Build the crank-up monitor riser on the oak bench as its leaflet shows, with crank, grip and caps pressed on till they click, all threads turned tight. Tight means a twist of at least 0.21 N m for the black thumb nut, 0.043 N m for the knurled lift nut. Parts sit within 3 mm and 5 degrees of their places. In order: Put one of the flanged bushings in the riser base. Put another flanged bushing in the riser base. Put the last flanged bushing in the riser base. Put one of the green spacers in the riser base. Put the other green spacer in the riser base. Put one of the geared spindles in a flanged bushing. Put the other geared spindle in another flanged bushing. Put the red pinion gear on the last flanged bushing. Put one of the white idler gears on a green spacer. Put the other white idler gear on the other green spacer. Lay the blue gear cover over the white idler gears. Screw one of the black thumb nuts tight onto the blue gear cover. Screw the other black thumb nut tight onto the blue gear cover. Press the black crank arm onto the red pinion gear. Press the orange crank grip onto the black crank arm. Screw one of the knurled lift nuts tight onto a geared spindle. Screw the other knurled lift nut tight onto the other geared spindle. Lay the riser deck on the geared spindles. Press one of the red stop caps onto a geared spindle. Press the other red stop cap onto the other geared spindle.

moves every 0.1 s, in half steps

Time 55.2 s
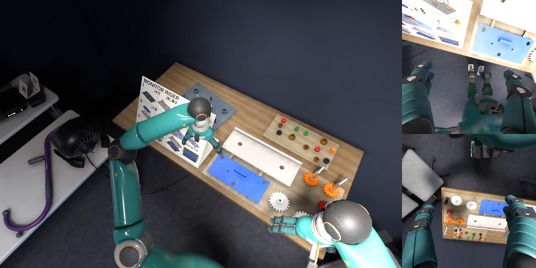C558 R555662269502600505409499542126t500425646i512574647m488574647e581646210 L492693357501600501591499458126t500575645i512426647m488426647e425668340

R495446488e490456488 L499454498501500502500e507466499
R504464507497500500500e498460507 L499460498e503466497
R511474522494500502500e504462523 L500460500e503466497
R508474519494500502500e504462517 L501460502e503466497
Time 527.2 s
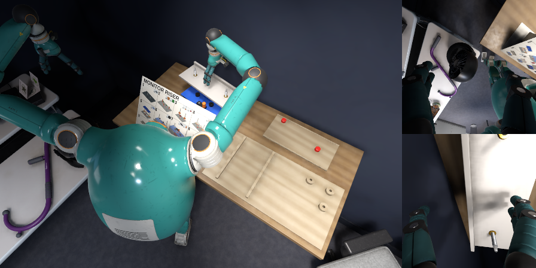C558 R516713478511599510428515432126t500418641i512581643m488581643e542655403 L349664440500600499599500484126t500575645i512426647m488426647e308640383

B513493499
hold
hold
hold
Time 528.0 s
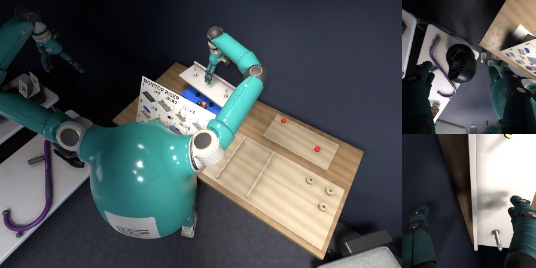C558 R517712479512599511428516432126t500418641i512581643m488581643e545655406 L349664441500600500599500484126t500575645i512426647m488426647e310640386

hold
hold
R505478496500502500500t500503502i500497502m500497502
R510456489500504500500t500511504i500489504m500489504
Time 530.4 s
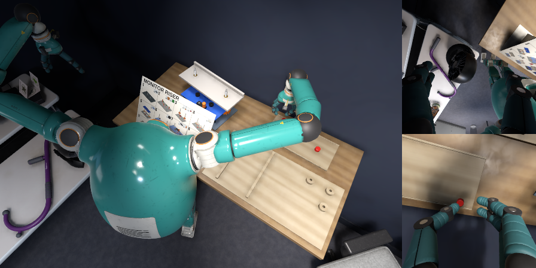C558 R593731421500600500408500540028t500475645i512520646m488520646e575655349 L349664440500600500599500484126t500575645i512426647m488426647e310640386

R557570514498514501500t500508498i500495499m500495499
R545558521500510500500t500501501i500503501m500503501
R529544520
R516528517
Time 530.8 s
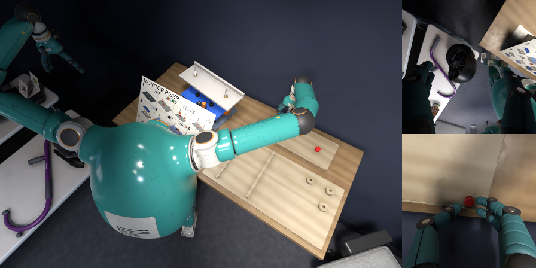C558 R602742425499600500411500545027t500477646i512521647m488521646e575660358 L349664441500600500599500484126t500575645i512426647m488426647e310640386

R507512510t500499500
hold
hold
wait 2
R502518504
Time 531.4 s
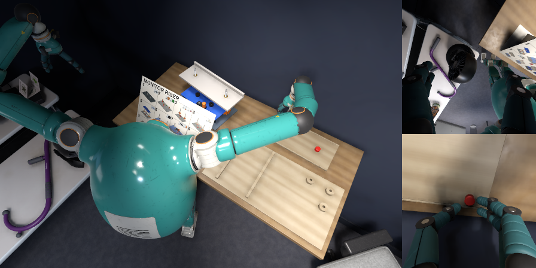C558 R602743425500600500411500545028t500477645i512522647m488522647e575661360 L349664441500600500599500484126t500575645i512426647m488426647e310640386

R502536505
R502540504
R501528502
R500518500
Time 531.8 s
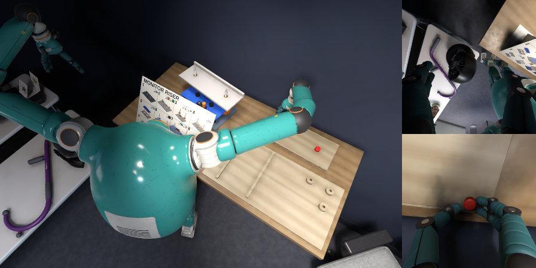C558 R603750426500600500411500545028t500477645i512522647m488522647e575665362 L349664441500600500599500484126t500575645i512426647m488426647e310640386

R500512500
hold
R500502500
Rt500504500i500496500m500496500
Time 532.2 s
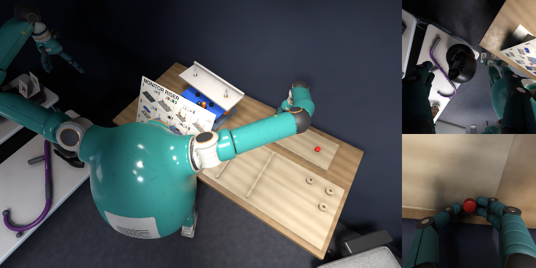C558 R603752426500600500411500545028t500477645i512522647m488522647e575665363 L349664441500600500599500484126t500575645i512426647m488426647e310640386

Rt500505500i500495500m500495500
Rt500505500i500495500m500495500
Rt500501500i500499500m500499500
Rt500508497i500493498m500494498
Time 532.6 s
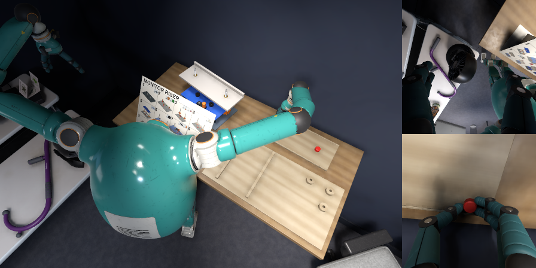C558 R603752426500600500411500545020t500481645i512518647m488518647e575665363 L349664441500600500599500484126t500575645i512426647m488426647e310640386

Rt500516493i500487495m500488495
Rt500521491i500483494m500484494
Rt500518492i500485494
Rm500486495
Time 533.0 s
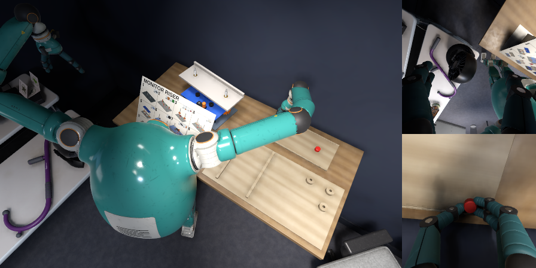C558 R603752426500600500411500545015t500484644i512516646m488515646e575665363 L349664441500600500599500484126t500575645i512426647m488426647e310640386

Rt500514494i500487495m500489496
Rt500510496i500490496m500493497
Ri500490497m500493498
hold
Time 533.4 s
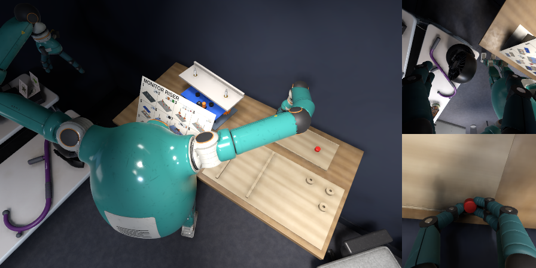C558 R603752426500600500411500545015t500483644i512516646m488515646e575665363 L349664441500600500599500484126t500575645i512426647m488426647e310640386

R500498500
R500488500
R498474501t500509497i500491497
R494452505
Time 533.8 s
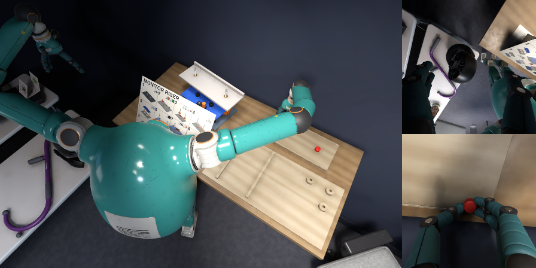C558 R603750426500600500411500545016t500483644i512517647m488516646e575664362 L349664441500600500599500484126t500575645i512426647m488426647e310640386

R484436509500496500500
R468424517500490500500m500493498
R453420526500486500500
R437424535500482500500
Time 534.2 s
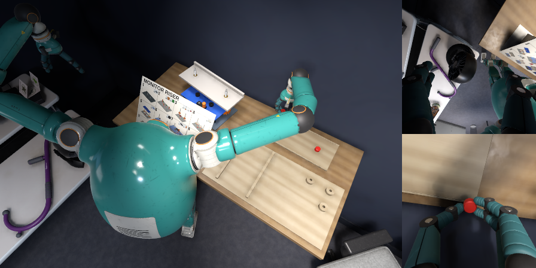C558 R596734430500600500408500540016t500483645i512516646m488515646e574659360 L349664441500600500599500484126t500575645i512426647m488426647e310640386

R427434538498480501500t500508497i500492497m500494498
R420444541498478501500
R417452545500476500500e487480530
R413458546500476500500e485484540
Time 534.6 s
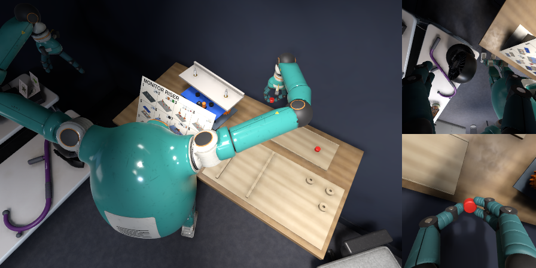C558 R580721439500600500403500524016t500483645i512516646m488515646e572655364 L349664441500600500599500484126t500575645i512426647m488426647e310640386

R413460546500476500500
R412466547499474503500
R412468549499474503500
R408472549500474500500
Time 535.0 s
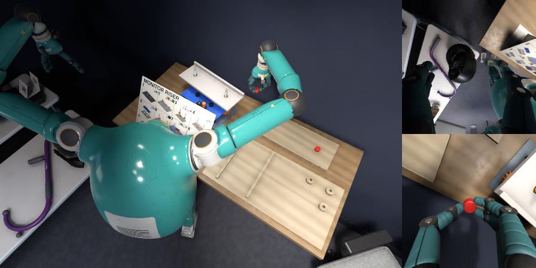C558 R561713449500600500400500505016t500483645i512516646m488515646e568653374 L349664441500600500599500484126t500575645i512426647m488426647e310640386

R408474549500474500500
R408476549500474500500
R408478549501474502500e459490560
R408482549501474502500e454490563
